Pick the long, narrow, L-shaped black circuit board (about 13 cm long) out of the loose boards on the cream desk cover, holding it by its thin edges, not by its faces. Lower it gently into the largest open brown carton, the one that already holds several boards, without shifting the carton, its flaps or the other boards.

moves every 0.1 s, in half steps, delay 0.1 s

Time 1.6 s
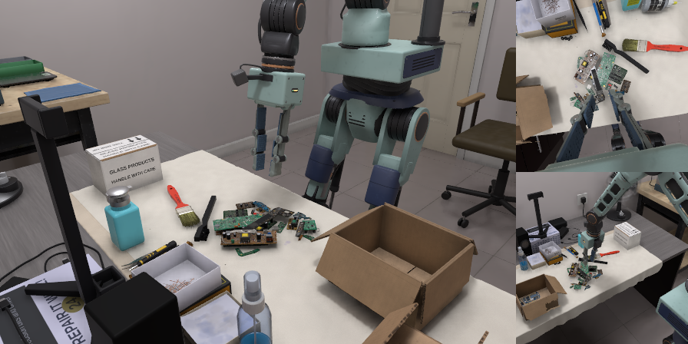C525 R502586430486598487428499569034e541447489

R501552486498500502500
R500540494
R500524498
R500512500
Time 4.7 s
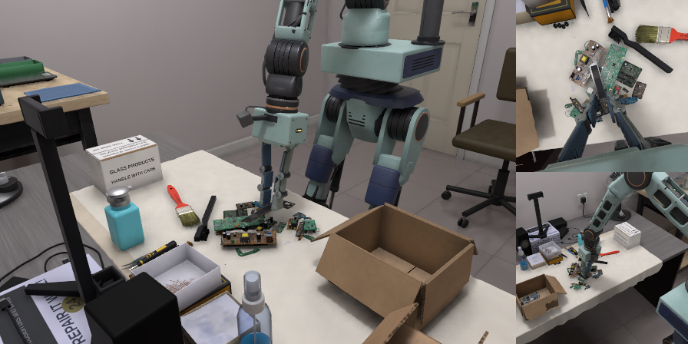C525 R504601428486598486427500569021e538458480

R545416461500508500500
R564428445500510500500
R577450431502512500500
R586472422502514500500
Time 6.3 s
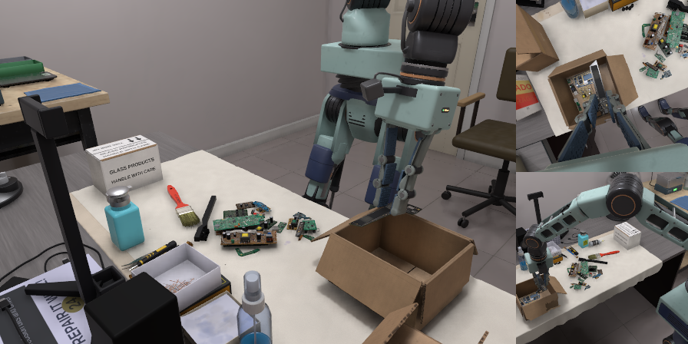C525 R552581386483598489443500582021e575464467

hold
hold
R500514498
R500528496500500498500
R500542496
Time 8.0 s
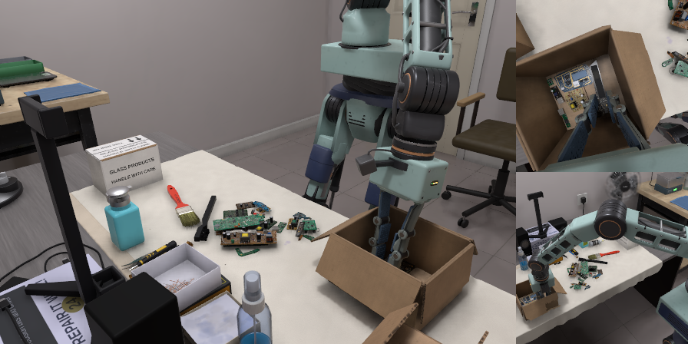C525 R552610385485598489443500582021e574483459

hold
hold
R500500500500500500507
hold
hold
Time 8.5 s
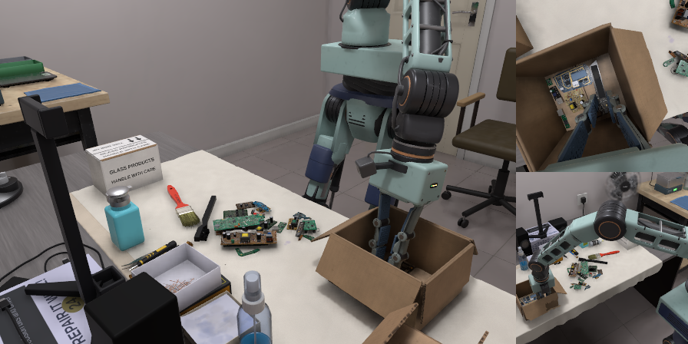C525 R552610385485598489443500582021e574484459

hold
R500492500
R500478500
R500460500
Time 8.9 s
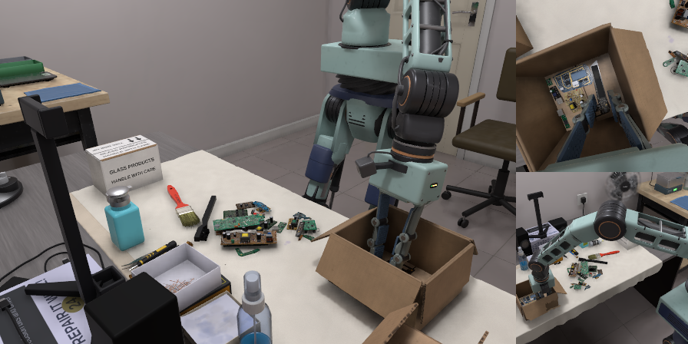C525 R552610385485598489443500582028e574483459

R500444502
R500428500
R500416500
R500412500
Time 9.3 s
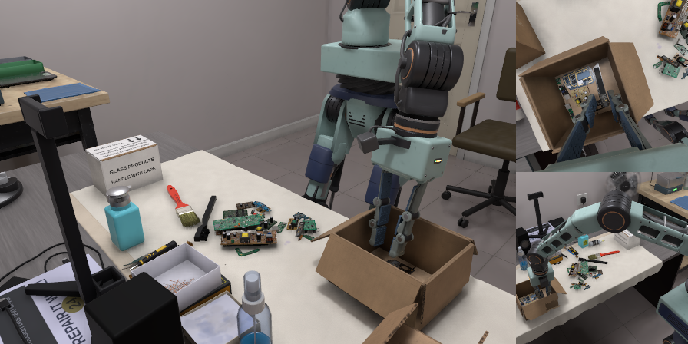C525 R552598385485598489443501582028e574475462

R500414500
R500426500
R500436500
R500448502
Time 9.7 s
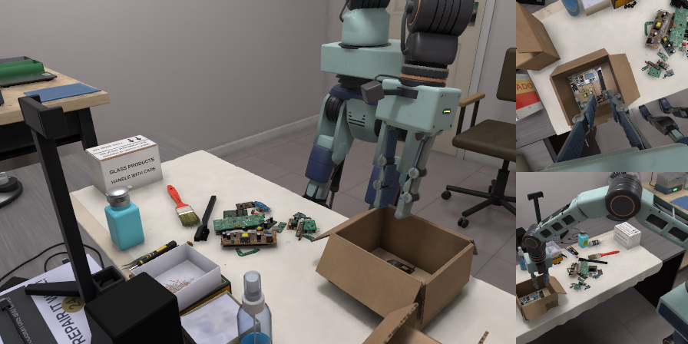C525 R552580385485598489443501582028e575464467

R500458500
R500472500
hold
hold
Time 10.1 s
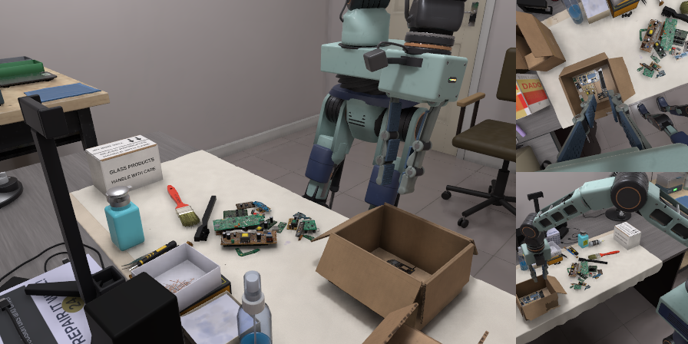C525 R552570385485598489443501582028e575459470

R498502500
hold
hold
hold
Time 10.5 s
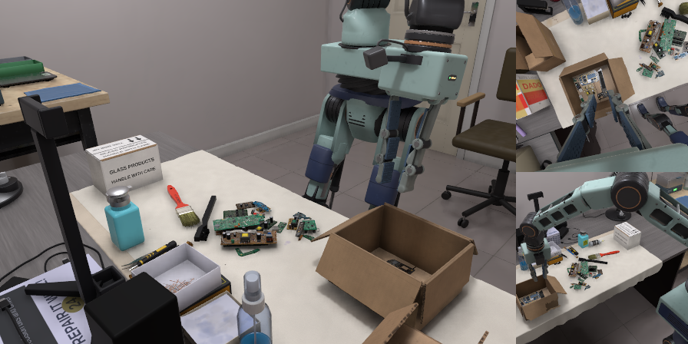C525 R552570385485598489443500582028e575459469

hold
hold
hold
hold
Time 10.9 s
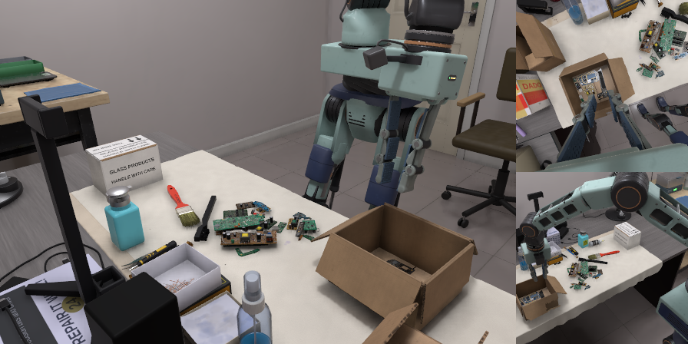C525 R552570385485598489443500582028e575459469

hold
hold
hold
hold
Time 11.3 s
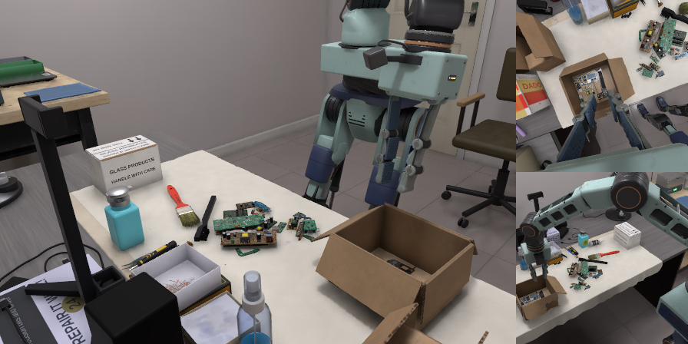C525 R552570385485598489443500582028e575459469

done
